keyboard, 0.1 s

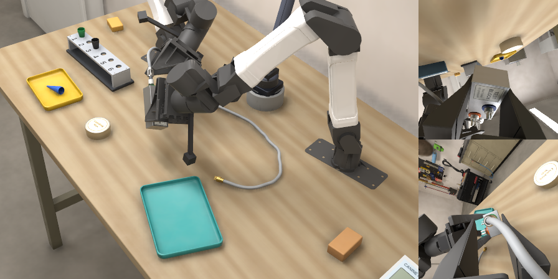R -131 848 1263, -41 31 -86, -47 74 49, 40. L -119 929 1166, -65 48 60, -76 -46 -46, 45. Camera 1013, 1 65 76, 100 -1 0

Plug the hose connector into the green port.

R> a1 r1 q1 j1 L> x10
